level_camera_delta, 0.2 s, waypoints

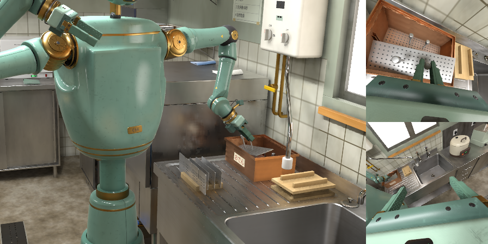R -232 138 1322, 86 51 6, 5 4 -100, 110. L 311 608 1999, 70 71 8, 34 -23 -91, 15. Base. Camera 1656, 1 26 96, 100 -4 0

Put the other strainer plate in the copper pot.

R500500500 L502519499502500503485 B500500500
